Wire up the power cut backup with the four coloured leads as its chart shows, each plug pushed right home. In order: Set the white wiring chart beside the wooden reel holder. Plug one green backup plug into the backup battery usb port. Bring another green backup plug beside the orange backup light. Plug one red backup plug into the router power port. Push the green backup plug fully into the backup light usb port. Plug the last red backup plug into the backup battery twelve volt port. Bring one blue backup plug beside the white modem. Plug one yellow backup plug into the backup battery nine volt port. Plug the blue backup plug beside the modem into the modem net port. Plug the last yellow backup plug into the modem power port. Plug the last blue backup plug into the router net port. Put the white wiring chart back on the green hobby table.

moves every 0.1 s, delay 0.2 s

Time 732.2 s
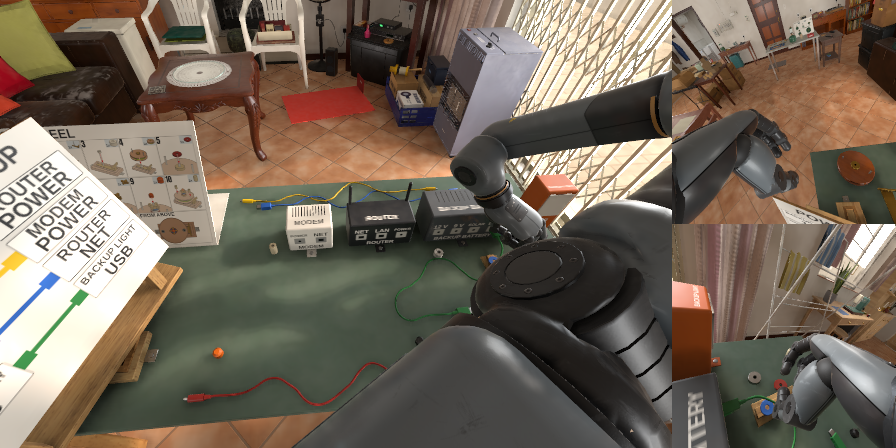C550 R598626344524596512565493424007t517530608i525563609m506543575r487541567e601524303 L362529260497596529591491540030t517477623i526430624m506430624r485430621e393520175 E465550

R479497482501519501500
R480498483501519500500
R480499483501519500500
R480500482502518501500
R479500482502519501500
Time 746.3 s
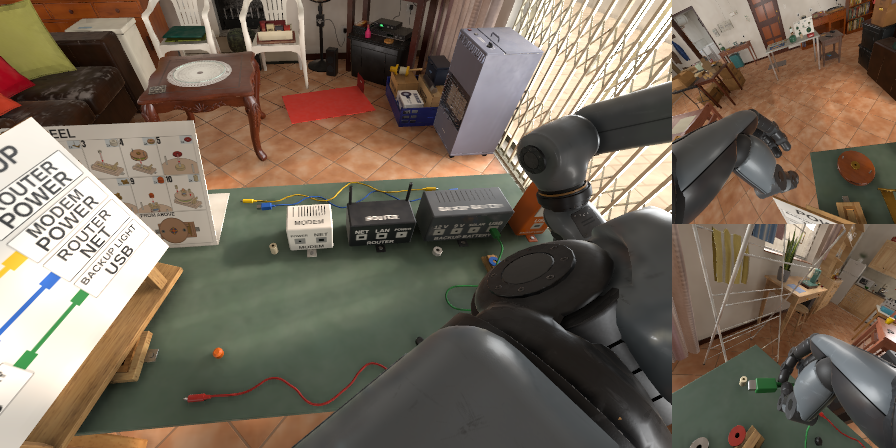C550 R611609320525596511543499410000t515539607i524550609m506544568r487541560e597503278 L362529260497596529591491540030t517477623i526430624m506430624r485430621e393520175 E465550

R533514512500481500500t505514492i499486489m500500499
R531517511500481499500t505515491i499485488
R530521511500481499500
R526525510500481500500
R521530508500481500500t505517490i499484487m500500499r500501499e506512513
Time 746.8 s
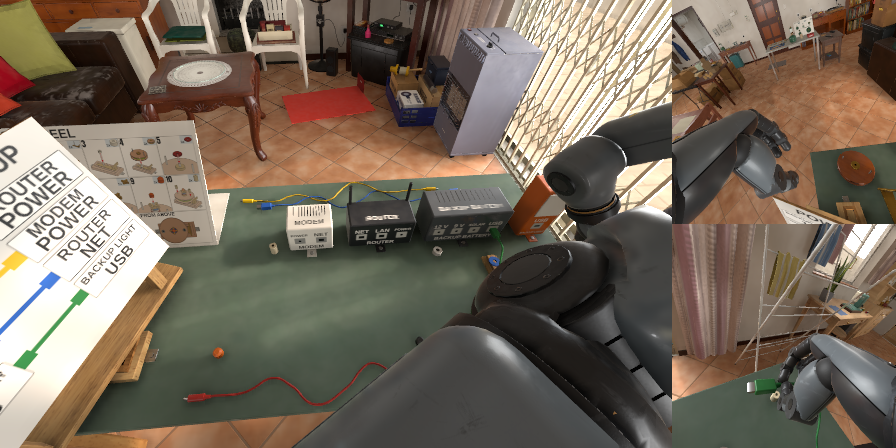C550 R629617327521596517572497430000t515539607i524550609m506544567r487541560e598505282 L362529260497595530591491540030t517477623i526430624m506430624r485430621e393520175 E465550

R515534508500481499500i499483487
R510535509501481499500i499483486
R506536511501483500500t506518489i499482486r500500499
R501536514500486500500t506519488i499482485m500501499
R498531518500491499500i499482484
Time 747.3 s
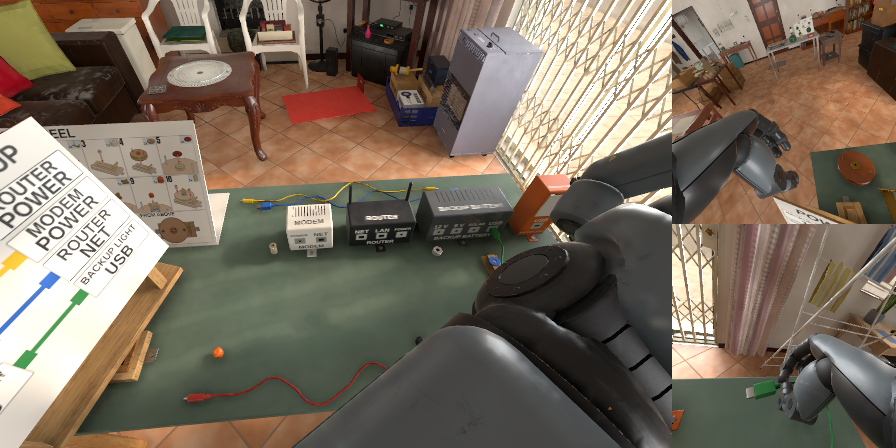C550 R637634332515596522591495459000t515539608i524549609m506544567r487542559e601513291 L362529260497595530591491540030t517477623i526430624m506430624r485430621e393520175 E465550

R497521522t506520487i499481483r500500499
R498512519t506521487m500500499
hold
R499501502t505517489i499484486m500500498r500501498
Rt504513493i499487490m500500497
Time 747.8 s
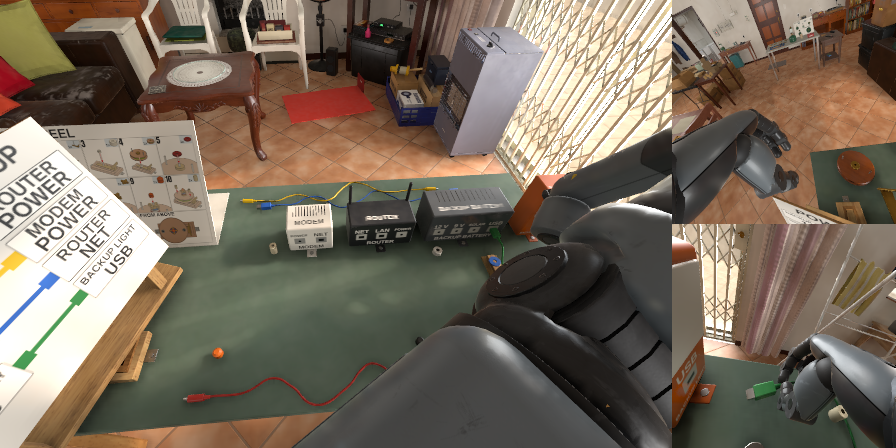C550 R636644340514596523594494467000t515540608i524549609m506545565r487542558e602522300 L362529260497596529591491540030t517477623i526430624m506430624r485430621e393520175 E465550

Rt504512493i499488491
R500499502501503500500m500500499
R499499506503508500500
R497499509504512500500m500500501
R498498509504514500500
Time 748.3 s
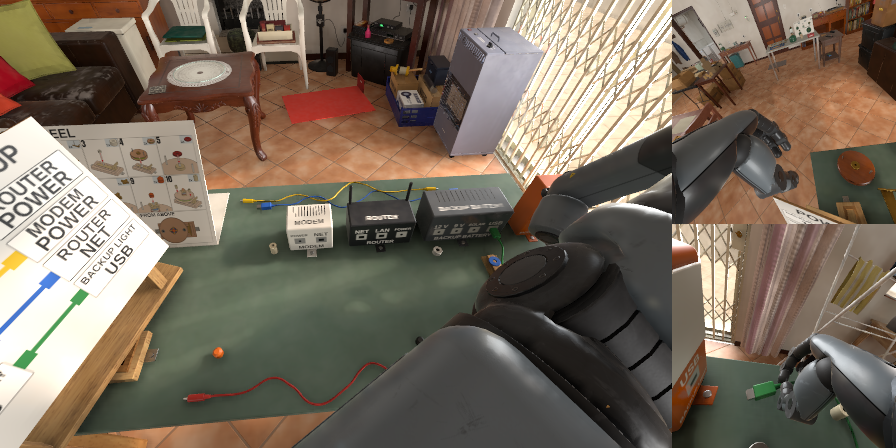C550 R636644342515596524592495461000t515539608i524549609m506545562r486543556e602522300 L362529260497596529591491540030t517477623i526430624m506430624r485430621e393520175 E465550

R498498509504514500500
R497498510505513499500
R497499511504510499500
R498500513
R500500511
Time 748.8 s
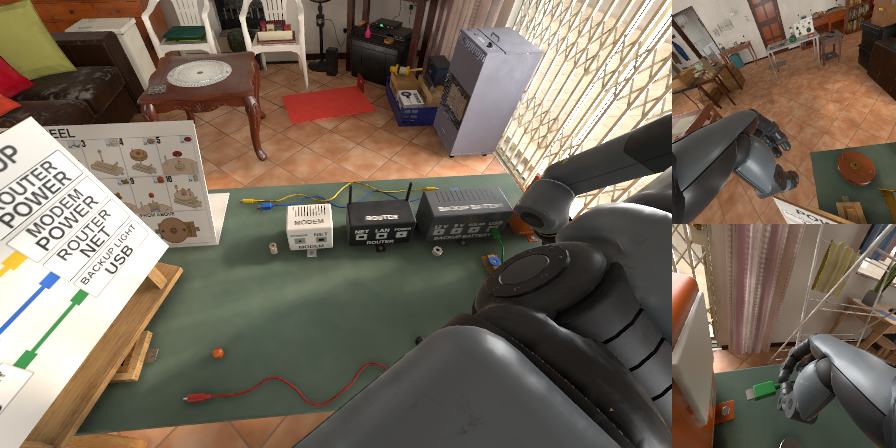C550 R635643347522594528580499440000t515539608i524549609m506545563r486543556e602526303 L362529260497596529591491540030t517477623i526430624m506430624r485430621e393520175 E465550

R500500505
hold
hold
R499499507
R499499514
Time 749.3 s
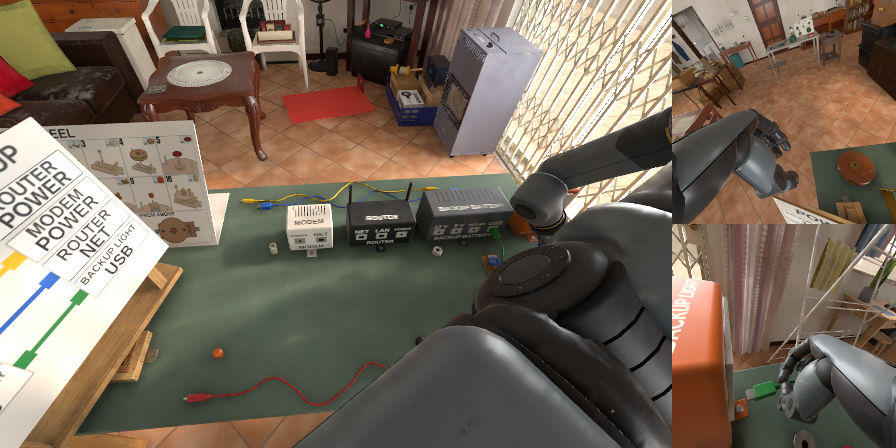C550 R635643350522593528580499440000t515539608i524549609m506545563r486543556e602527304 L362529260497596529591491540030t517477623i526430624m506430624r485430621e393520175 E465550

R499499514500501500500
R499500509
R499500507
R499500507
R499500507t505514492i499486489
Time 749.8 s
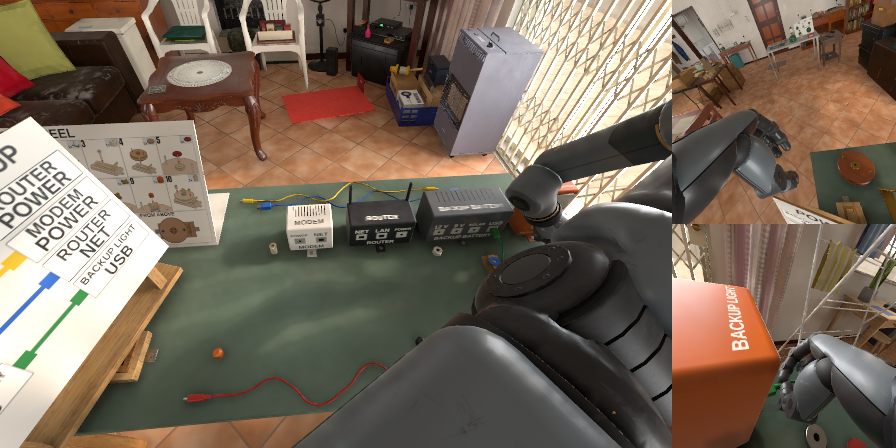C550 R634643355523594527579498439000t515540608i524549609m506545563r486543556e601529306 L362529260497596529591491540030t517477623i526430624m506430624r485430621e393520175 E465550

R499500506t505517490i499484487
Rt506519488i499482485
R498500505500499501500t507520486i499480482 L500500501
Rt507522485i498478480
Rt507523484i498477479
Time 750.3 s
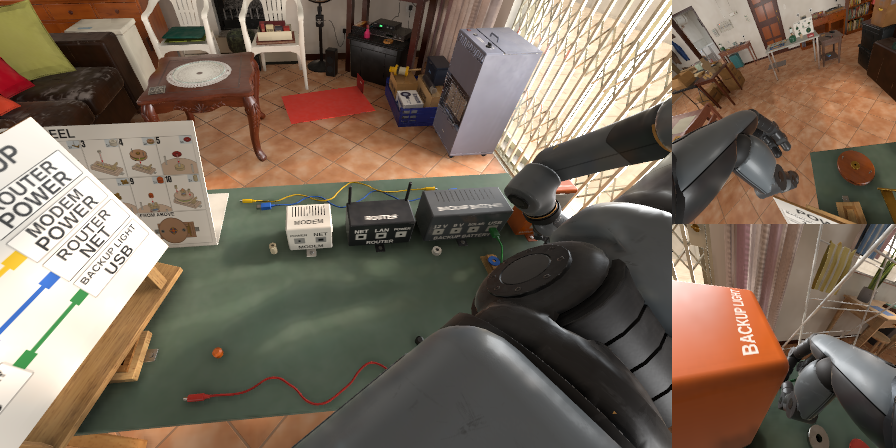C550 R635643356523594527579498439000t514541608i524550610m506545563r486543556e601529307 L362529259497595530591491540030t517477623i526430624m506430624r485430621e393520175 E465550

R497501505
R497501509
R497501512t508523484
R497500515
R495501517i498477478
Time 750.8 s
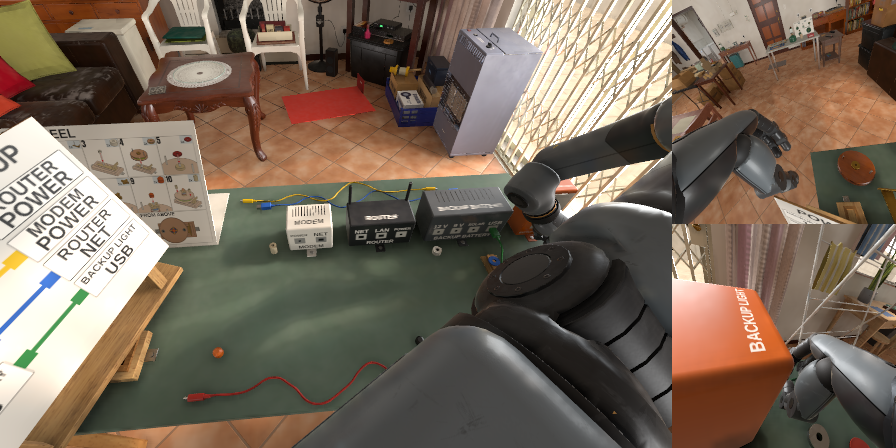C550 R635643357523594526579498439000t513543607i524550610m506545563r486543556e601530308 L362529259497595530591491540030t517477623i526430624m506430624r485430621e393520176 E465550

R495501514
R495500512
R497501508
R498501503
R498501502
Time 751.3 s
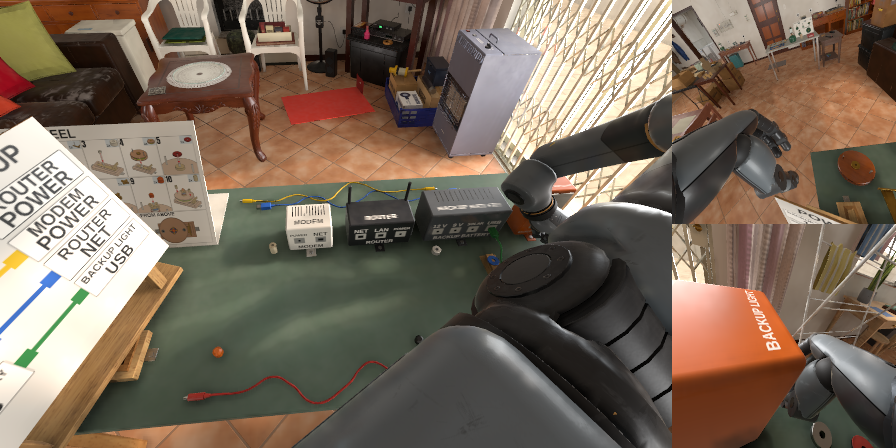C550 R634643359522594527579498439000t513544607i524550610m506545563r486543556e601531309 L362529259497595530591491540030t517477623i526430624m506430624r485430621e393520176 E465550

hold
R499500503
L499500501
R499500502 L499500502
R499500498 L500501503
